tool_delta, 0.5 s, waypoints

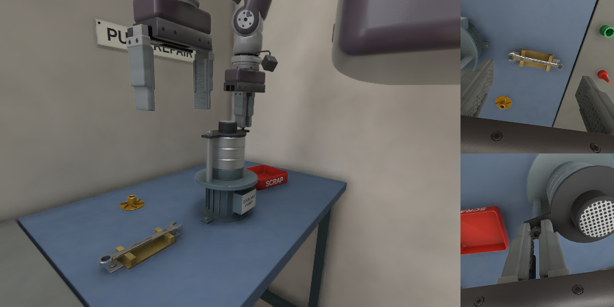R 34 57 596, -1 100 1, -75 0 -66, 11. L -76 6 346, 1 100 0, -60 0 -80, 94. Base. Camera 276, 1 23 97, 100 -3 0

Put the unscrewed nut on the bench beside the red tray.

R500500500500500365489 L500500500500500500500 B500500500
